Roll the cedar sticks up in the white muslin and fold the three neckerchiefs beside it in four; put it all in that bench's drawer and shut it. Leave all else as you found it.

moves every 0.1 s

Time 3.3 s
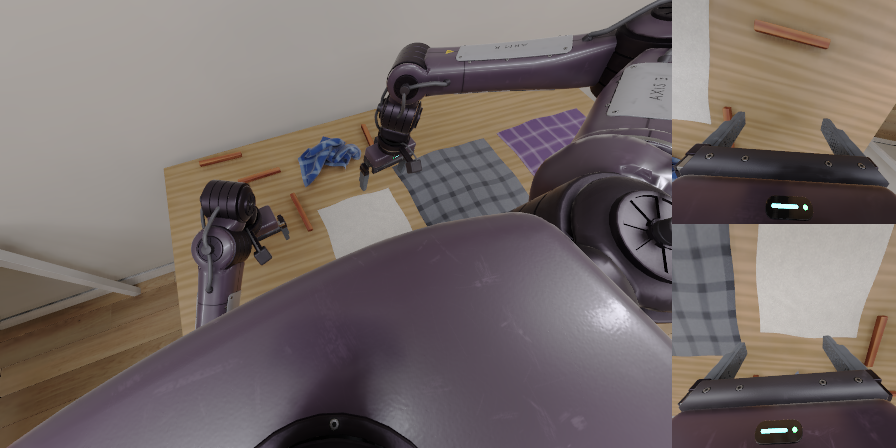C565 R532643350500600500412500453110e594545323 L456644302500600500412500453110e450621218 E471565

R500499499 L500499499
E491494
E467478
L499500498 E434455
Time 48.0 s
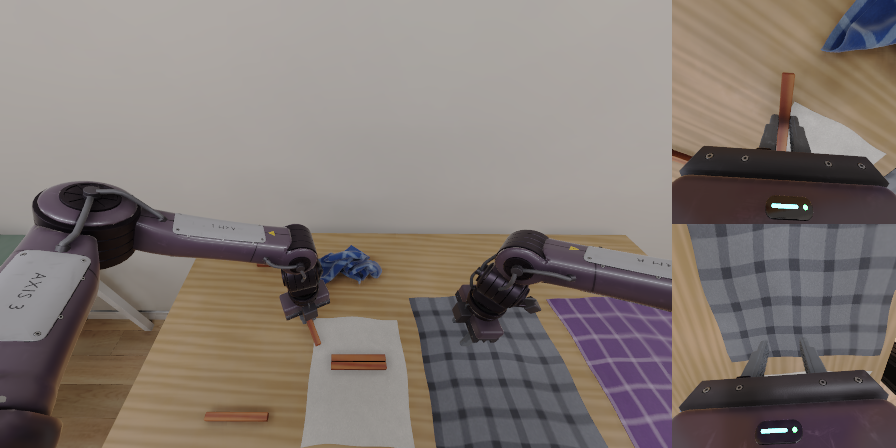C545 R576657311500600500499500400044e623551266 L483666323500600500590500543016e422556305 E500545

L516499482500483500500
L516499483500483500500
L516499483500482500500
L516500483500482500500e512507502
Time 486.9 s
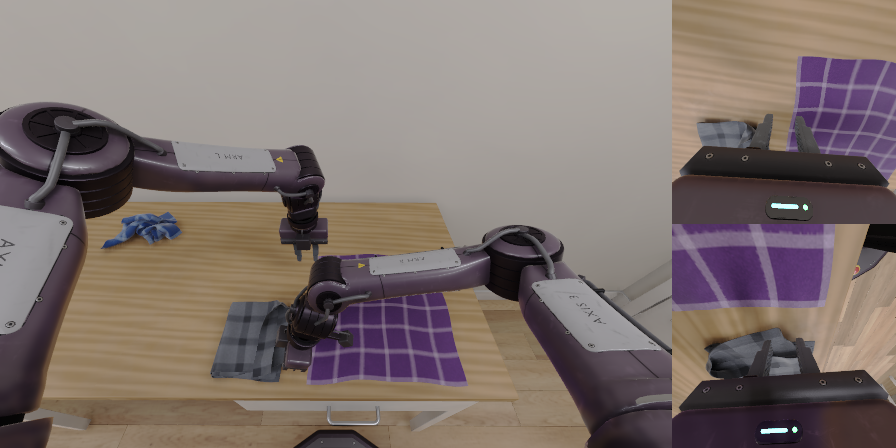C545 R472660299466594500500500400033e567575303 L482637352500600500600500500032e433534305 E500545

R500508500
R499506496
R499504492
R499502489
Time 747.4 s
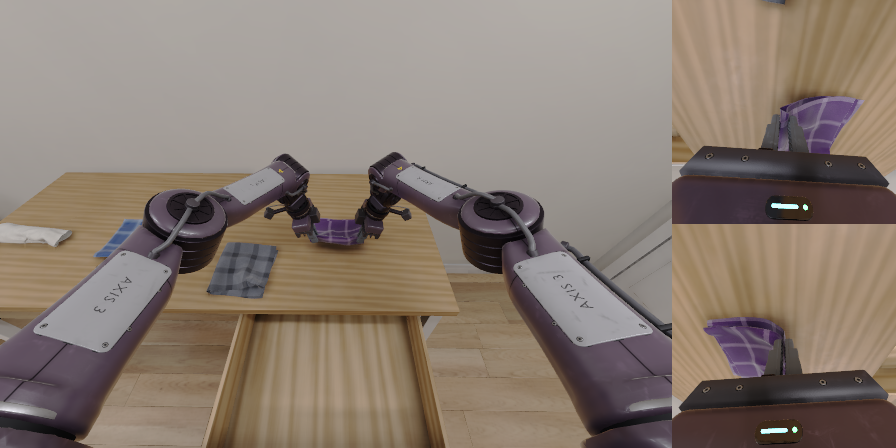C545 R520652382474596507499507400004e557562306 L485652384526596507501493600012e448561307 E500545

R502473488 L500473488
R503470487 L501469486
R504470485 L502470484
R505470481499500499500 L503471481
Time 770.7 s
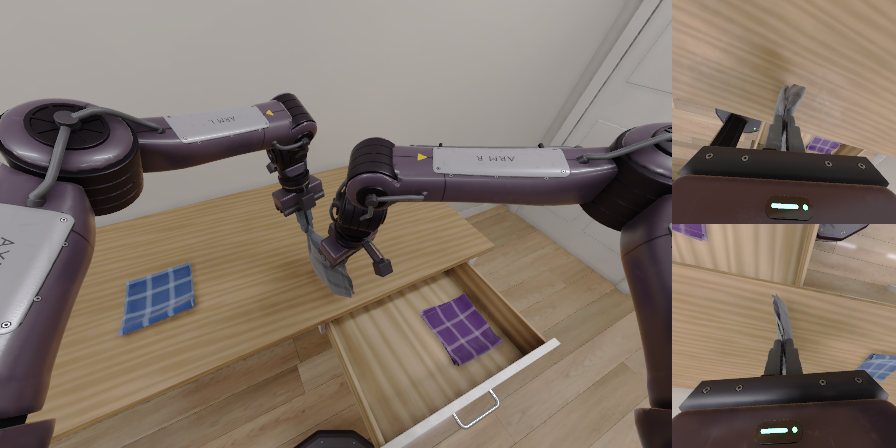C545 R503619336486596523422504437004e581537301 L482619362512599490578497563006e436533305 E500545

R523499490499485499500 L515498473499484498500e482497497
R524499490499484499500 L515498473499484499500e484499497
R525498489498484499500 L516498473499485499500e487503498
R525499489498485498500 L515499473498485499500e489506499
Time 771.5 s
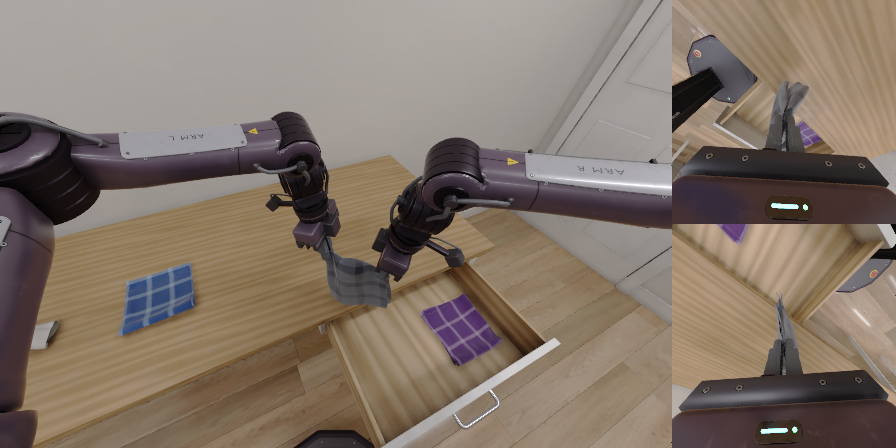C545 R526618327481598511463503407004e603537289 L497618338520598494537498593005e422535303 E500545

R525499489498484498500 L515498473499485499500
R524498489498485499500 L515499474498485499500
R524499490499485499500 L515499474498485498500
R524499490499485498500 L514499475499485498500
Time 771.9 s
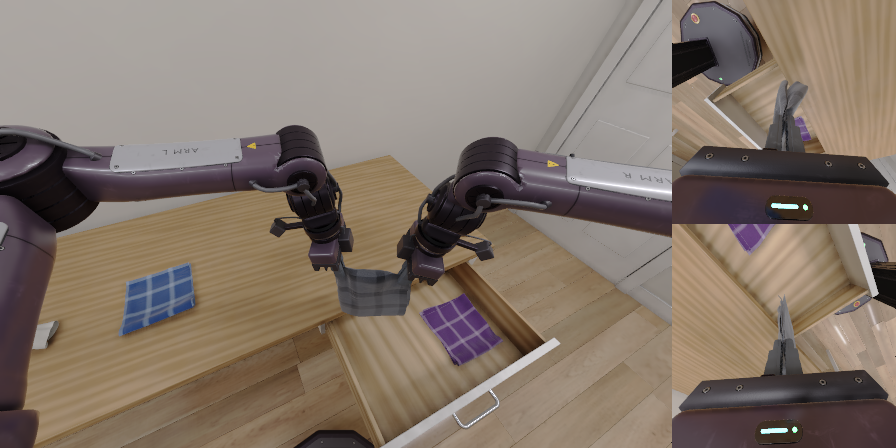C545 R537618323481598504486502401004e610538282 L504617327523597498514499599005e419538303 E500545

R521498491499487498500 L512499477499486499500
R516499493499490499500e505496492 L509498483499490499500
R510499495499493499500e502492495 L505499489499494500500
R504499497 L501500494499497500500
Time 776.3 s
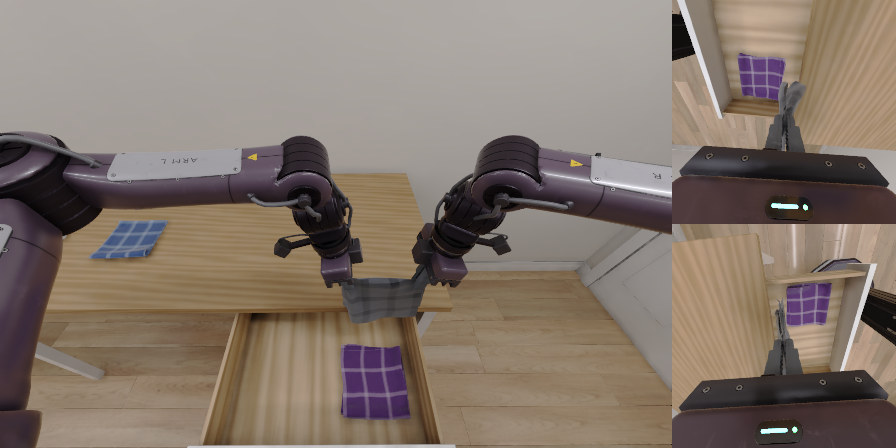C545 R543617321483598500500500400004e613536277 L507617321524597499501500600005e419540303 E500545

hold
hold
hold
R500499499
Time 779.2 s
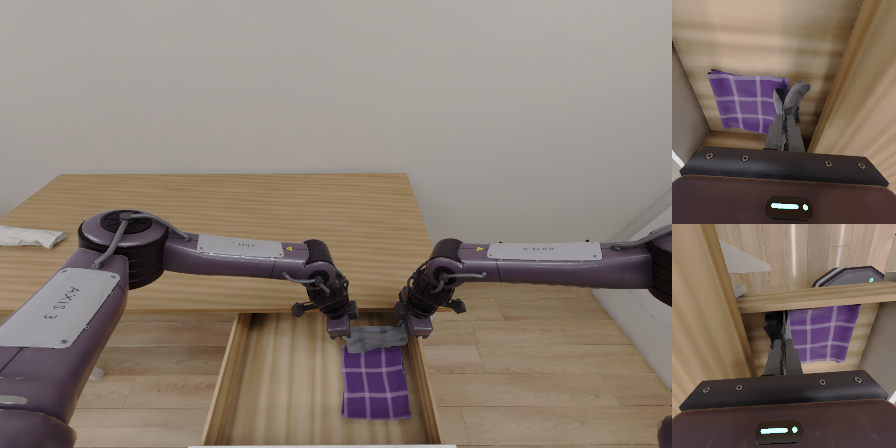C545 R544672316488599499500499400004e606559288 L509672316524597499500501600005e427569305 E500545

R500529466499500500500 L499530466e503521495
R500529467e503524492 L499530466499500500500e503521494
R500530466 L499529466e504521494
R500529466499500500500 L499529466499500500500e505520494
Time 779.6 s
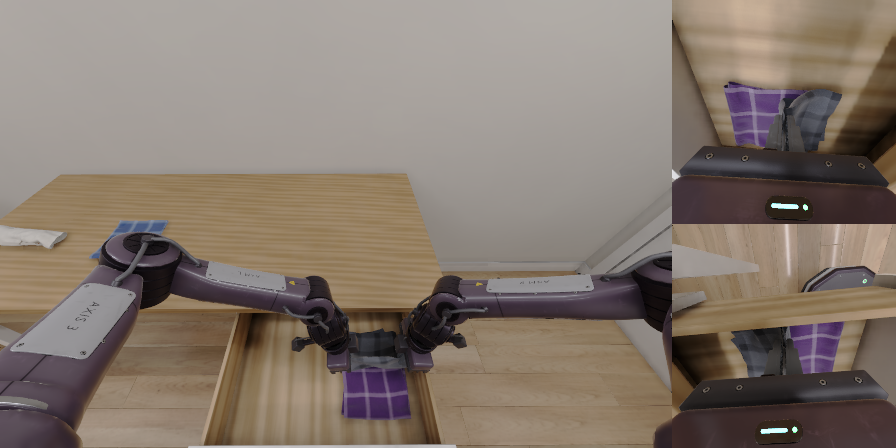C545 R544685302488599498500498400004e607568285 L509685302524597497500503600005e428578302 E500545

R500525468 L499526467
R500522472499500500500e500517493 L499522471499500500500
R500516478e502516491 L499516478498500500500
R500509486499500499500e501511494 L499509486
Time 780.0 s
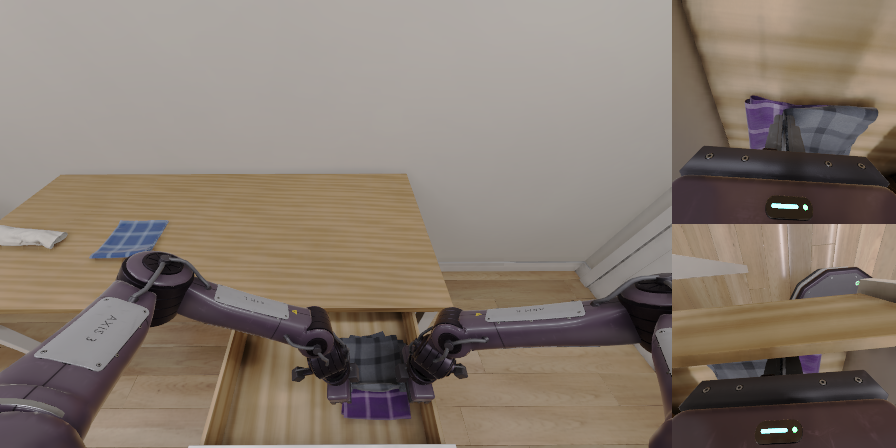C545 R544695290487599496500496400004e608576282 L509695290524597495500505600005e430585300 E500545

R500504492 L499504492
hold
hold
hold
hold
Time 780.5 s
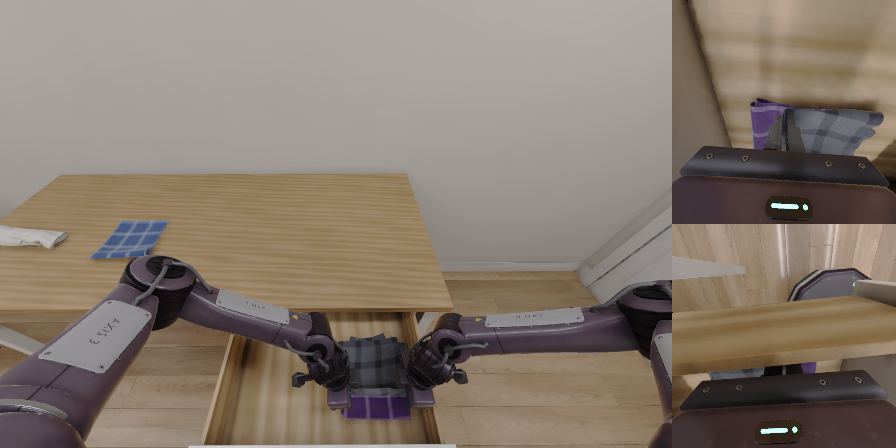C545 R544697288488599495500495400004e608577281 L509697288524597495500505600005e430586299 E500545

R500494502 L499494503
R500488507 L499488507
R499481513501500500500 L498481513501500500500
R499474518 L498474518502500500500
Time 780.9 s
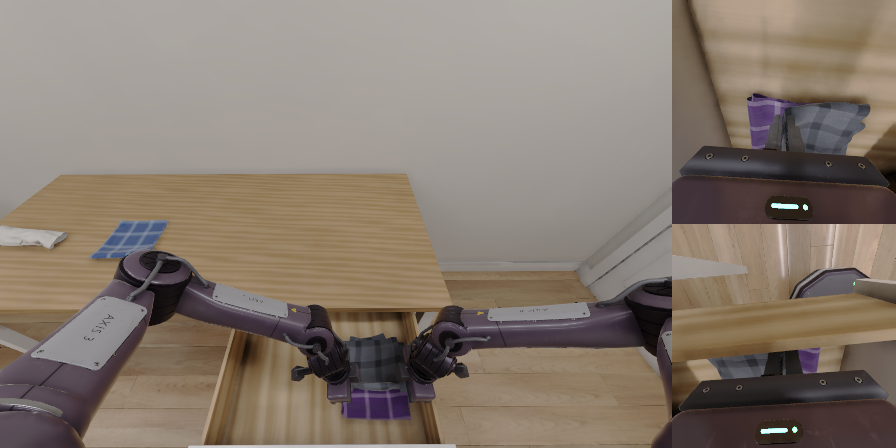C545 R544692291488599496500496400004e609575281 L508692291524597496500504600005e429583301 E500545

R499469524501500500500 L498469524
R498467528501500500500 L497467528501500500500
R498466530501499500500 L497466530501499500500e494476507
R498465530501499500500e498481507 L498465530501499500500e497476507
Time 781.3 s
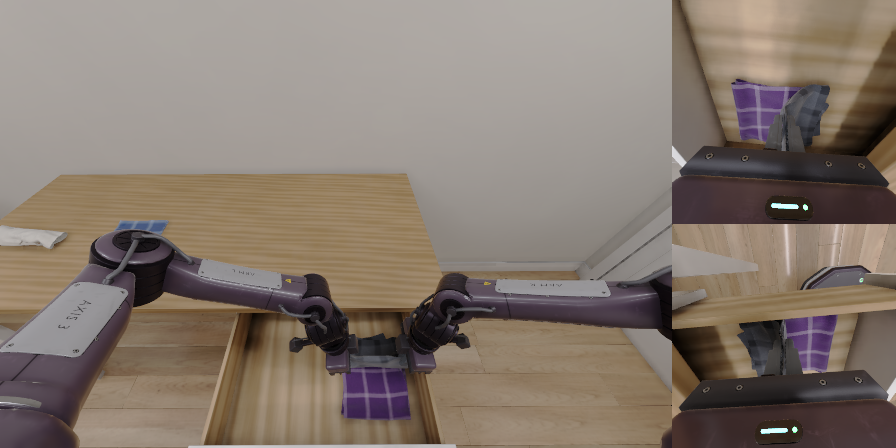C545 R544679302487599498500498400004e610567282 L508679302524597497500503600005e425574303 E500545

R498465530501500500500e497481508 L498465530501500500500e496477505
R498466529501500500500e496483507 L497465529501500500500e496478504
R496464527501500501500e496484506 L495463526501500500500e495477503
R492462523501500501500e496484506 L492462522e494476502
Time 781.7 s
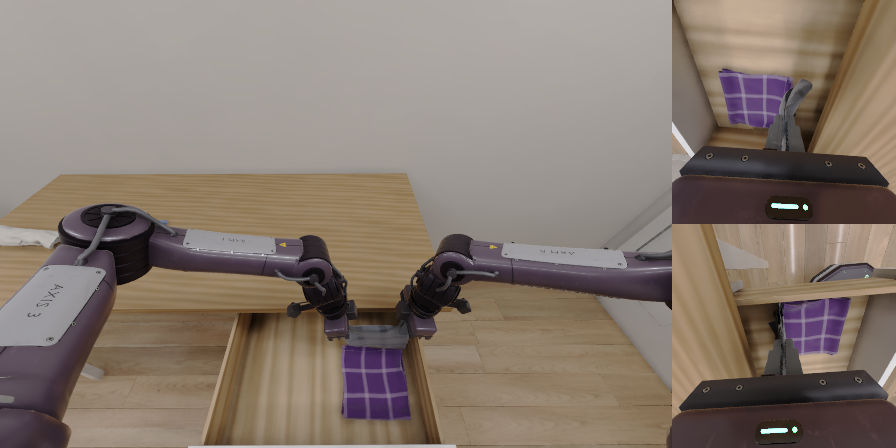C545 R543662317485599499500499400004e610559284 L507662317524597499500501600005e423563305 E500545

R488460514501500501500e496483506 L487460514501500500500
R484458506500500502500 L483458506
R481457501500500502500 L480457500
R480458498500500502500 L480457498e480474492
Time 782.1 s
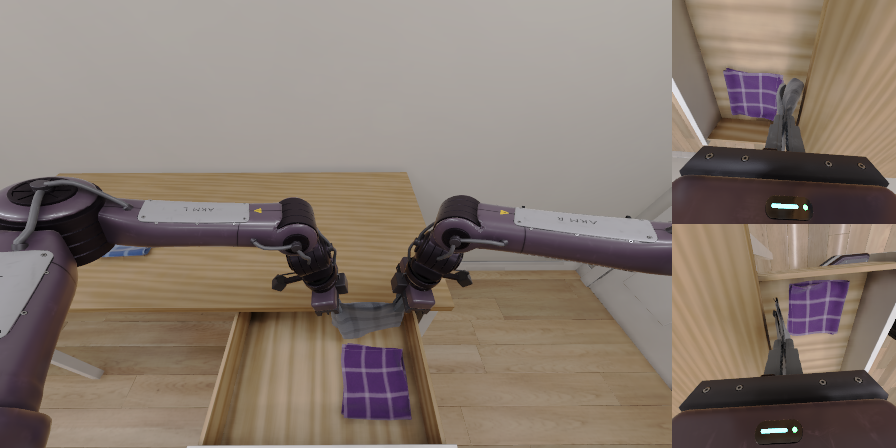C545 R536642321482598500500500400004e609550285 L501642321524597500500500600005e415552303 E500545

R481459497500500503500e496487503 L480459498
R481459497500499503500e496489503 L480460498
R482462497499499503500e494487504 L481462497
R483464498500500503500 L483464498
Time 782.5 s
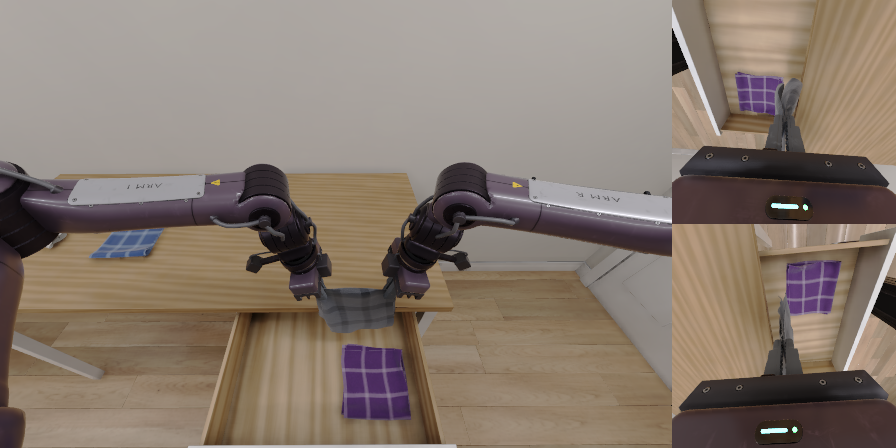C545 R528625321478597500501500400004e607545286 L492625320525597500500500600005e406544298 E500545

R488474498 L487474497
R493484498500500501500e495490502 L492484498
R497493498 L496493499
hold
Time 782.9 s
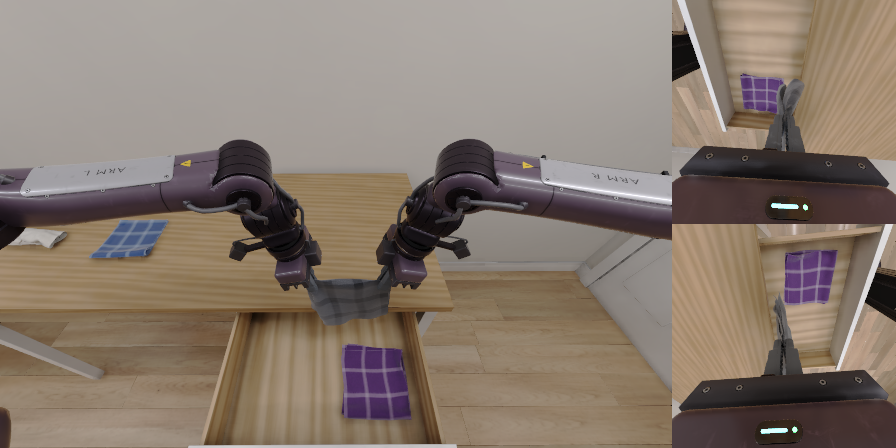C545 R524617320476597500500500400004e607541287 L489618320524597500500500600005e403540295 E500545

hold
L500499499
R500500499
hold
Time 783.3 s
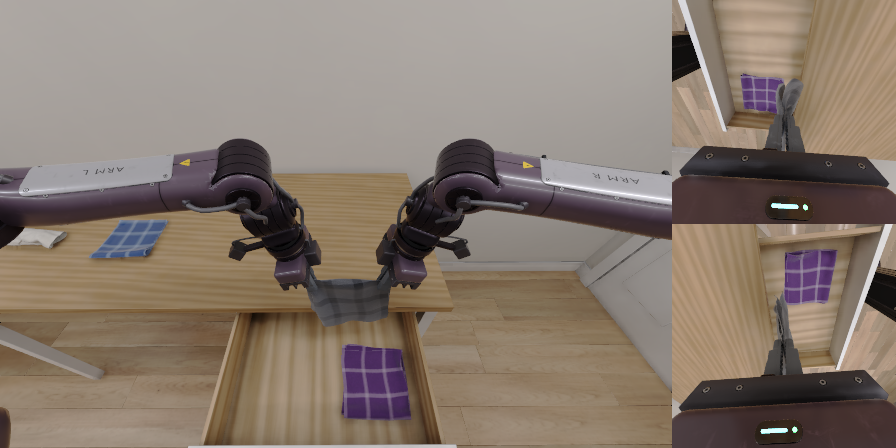C545 R524617320476597500500500400004e606541287 L488617320524597500500500600005e403540295 E500545

hold
hold
hold
hold
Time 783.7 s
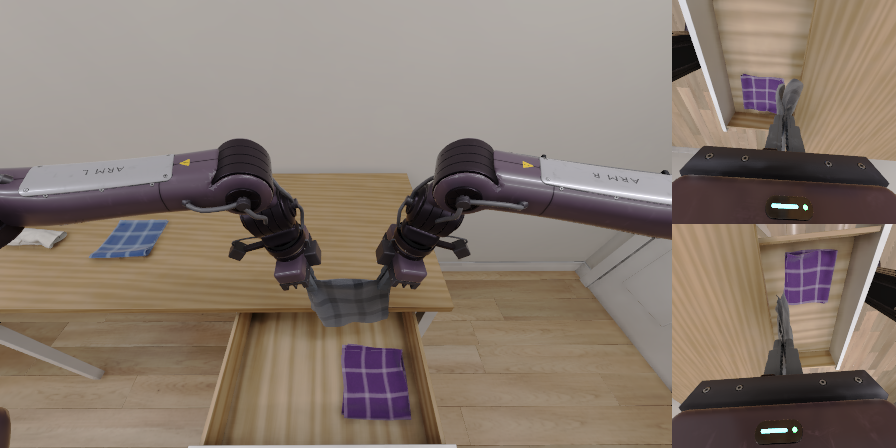C545 R524617320476597500500500400004e606541287 L488617320524597500500500600005e403540295 E500545

hold
hold
hold
hold
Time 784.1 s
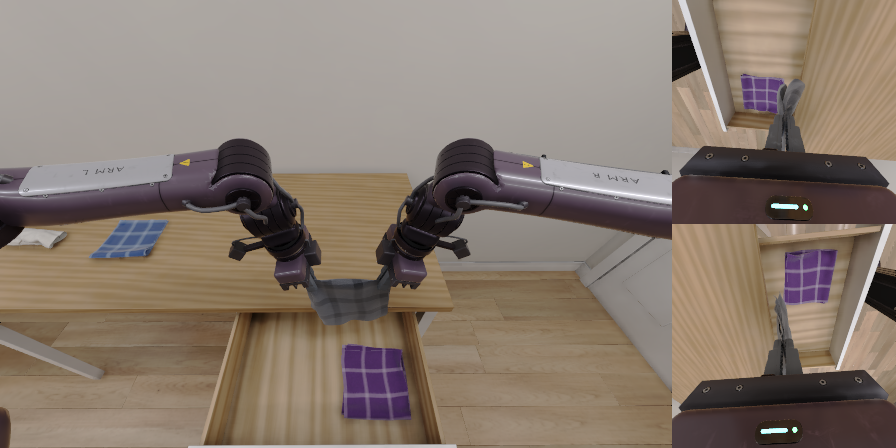C545 R524617320476597500500500400004e606541287 L488617320524597500500500600005e403540295 E500545

hold
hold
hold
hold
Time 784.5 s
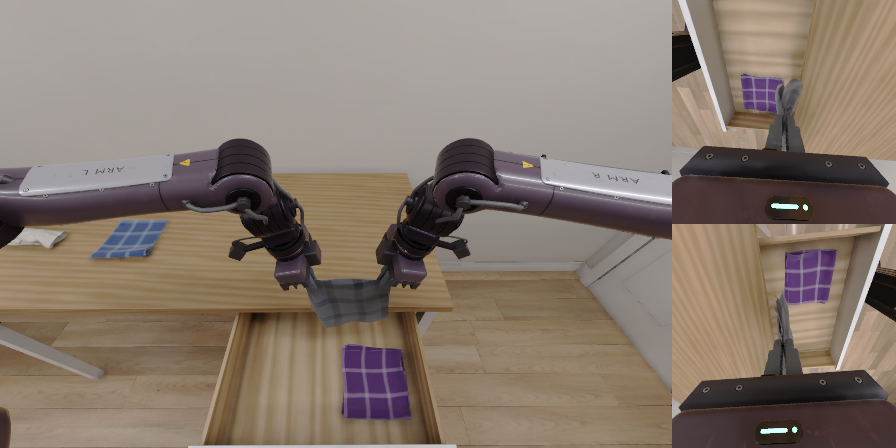C545 R524617320476597500500500400004e606541287 L488617320524597500500500600005e403540295 E500545

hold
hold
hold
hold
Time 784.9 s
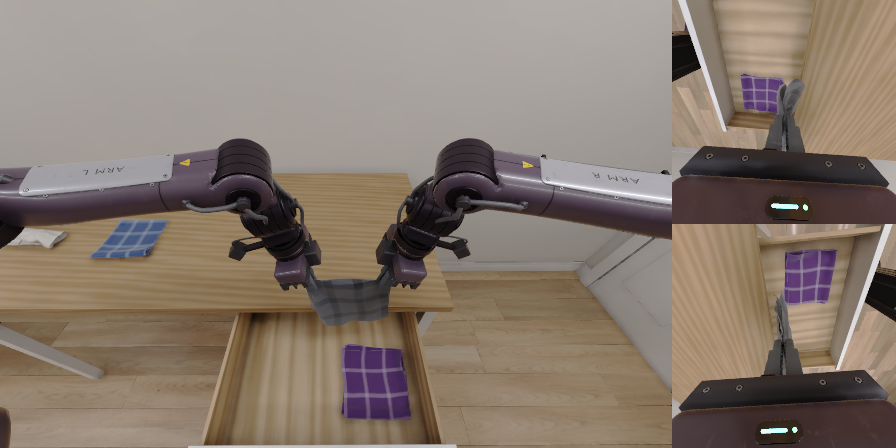C545 R524617320476597500500500400004e606541287 L488617320524597500500500600005e403540295 E500545

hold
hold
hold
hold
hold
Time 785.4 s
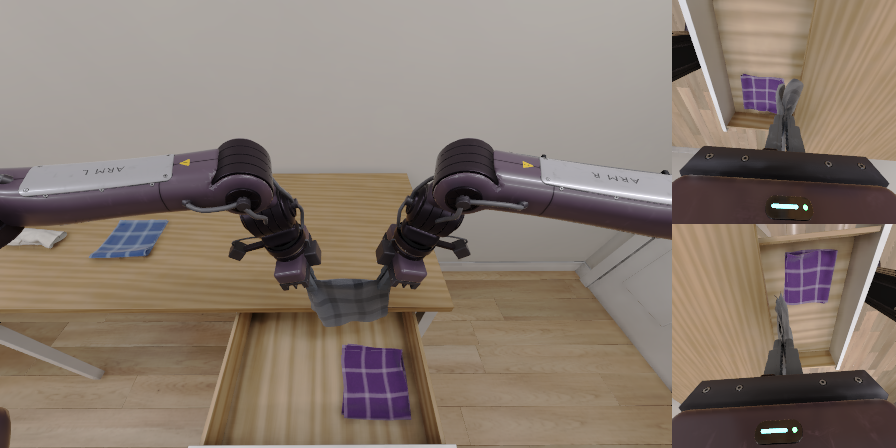C545 R524617320476597500500500400004e606541287 L488617320524597500500500600005e403540295 E500545

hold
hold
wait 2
B501504500
B503512500
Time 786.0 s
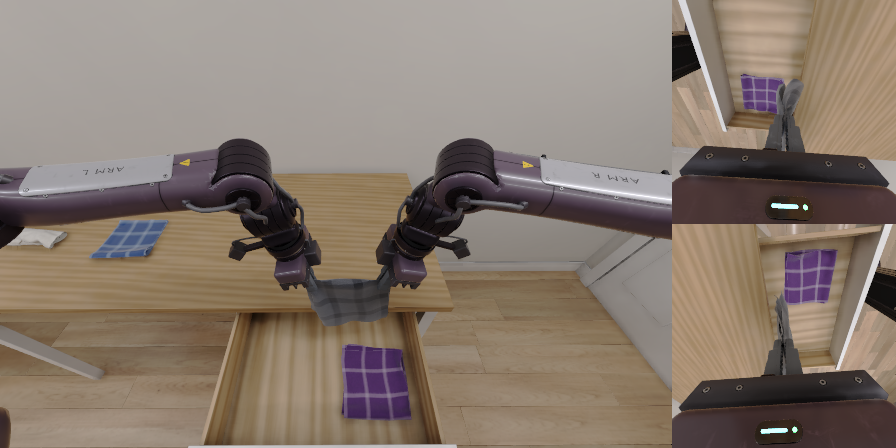C545 R524617320475597500500500400004e606541287 L488617320524597500500500600005e402540295 E500545

B506520500
B509528501
B511535501
B512542500
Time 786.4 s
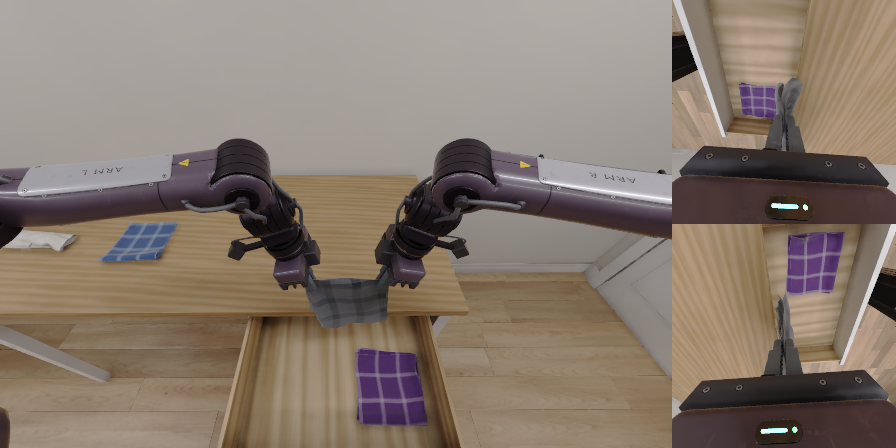C545 R523617321475597500500500400004e605541287 L488617320524597500500500600005e401540295 E500545

B513547500
B515552501
B517557501
B518560501
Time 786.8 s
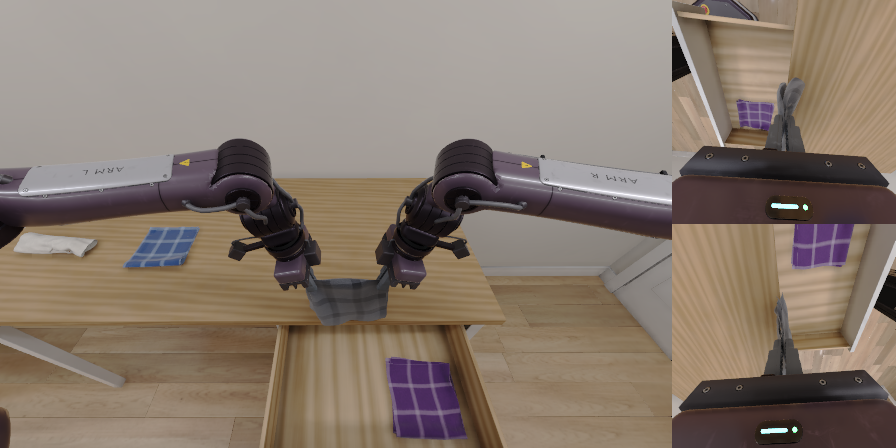C545 R524617320475597500500500400004e605541287 L488617320524597500500500600005e402540296 E500545

B519563501
B519564501
B519565500
B519564501
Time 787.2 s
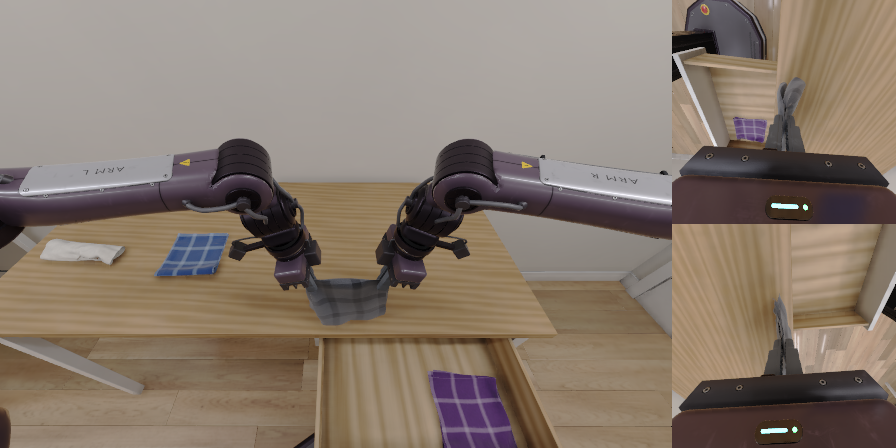C545 R524617320476597500500500400004e606541287 L489617320524597500500500600005e403540295 E500545

B518562501
B517559501
B516555500
B515551500
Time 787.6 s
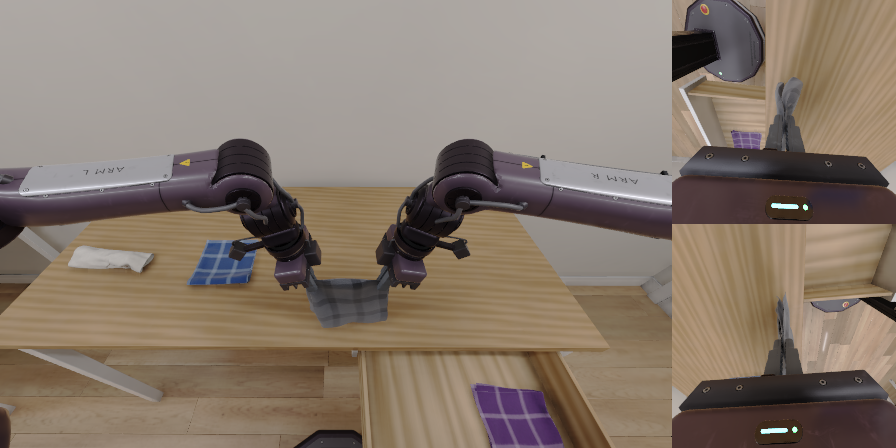C545 R524617320476597500500500400004e604541288 L489617320524597500500500600005e400540296 E500545

B514546501
B512540501
B509532500
B507525500
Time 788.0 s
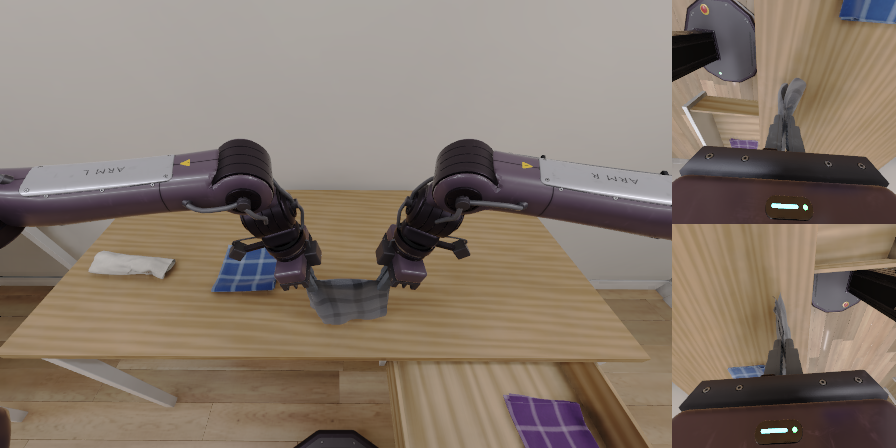C545 R524617320476597500500500400004e606541287 L489617320525597500500500600005e402540295 E500545

L503499498 B505518500
B503510500
hold
hold
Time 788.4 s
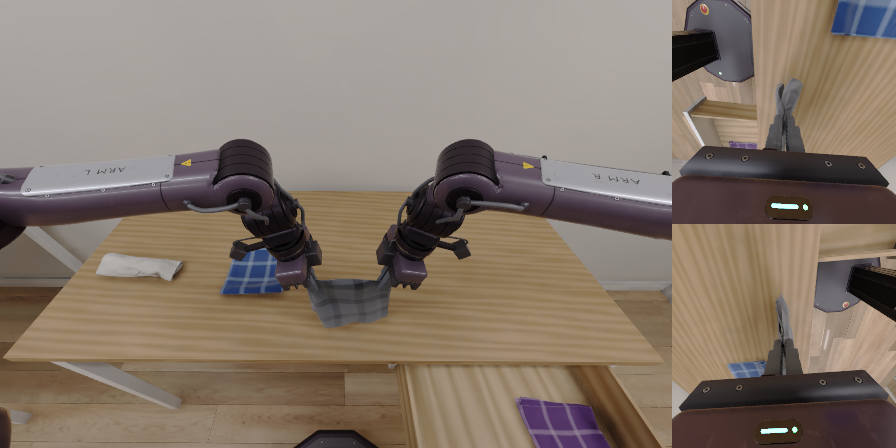C545 R525617320476597500500500400004e607541286 L489617320524597500500500600005e404540295 E500545

hold
hold
hold
hold
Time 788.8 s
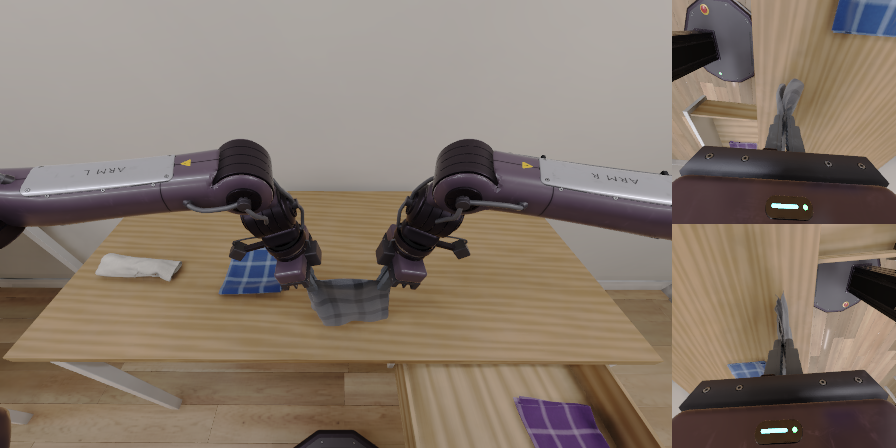C545 R524617320476597500500500400004e606541287 L488617320524597500500500600005e403540295 E500545

hold
hold
hold
hold
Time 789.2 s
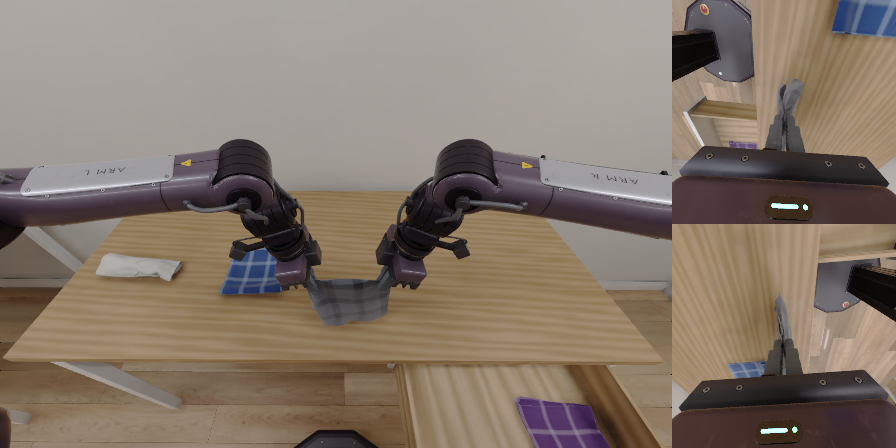C545 R524617320476597500500500400004e606541287 L489617320524597500500500600005e403540295 E500545

hold
hold
R500500505 L499500505
R500500513 L499500513
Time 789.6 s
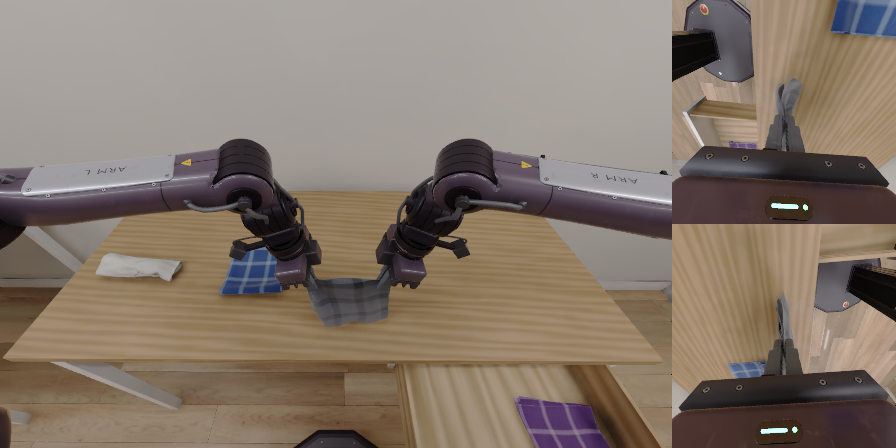C545 R524617321476597500500500400004e606541287 L489617321524597500500500600005e403540296 E500545

R499501525 L499501525
R499502536 L499502536
R499502543 L499502543500500500500
R499502546 L498502547
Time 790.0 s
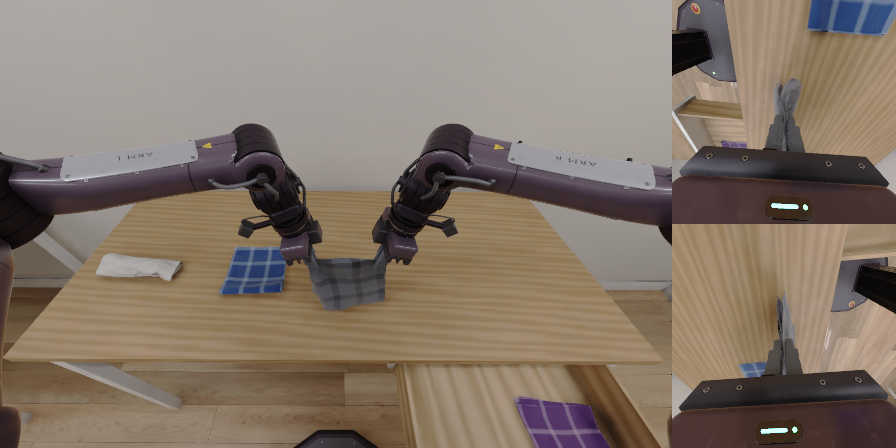C545 R524618336476597499500500400004e600541292 L488618336524597499500501600005e409540299 E500545

R500501547e472496517 L498501548e526497512
R500502546501501500500e469496517 L499501546e530496512
R500504543 L499504543501500500500
R500509534 L499509534
